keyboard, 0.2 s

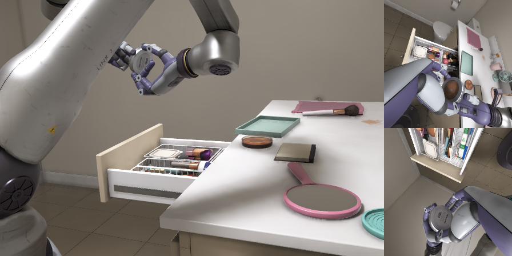R -126 50 936, -71 -40 58, -34 91 22, 61, tips 17 12 137, 26 92 138, 5 87 138, -11 28 77. L -140 43 955, 71 42 -56, -27 -58 -77, 34, tips 17 -11 137, 26 -92 138, 5 -32 78, -11 -28 70. Camera 427, -1 23 97, 100 4 0

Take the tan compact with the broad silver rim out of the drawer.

R> x15 ring 0 0 -3 L> x1 thumb 0 11 1 index 1 -12 1
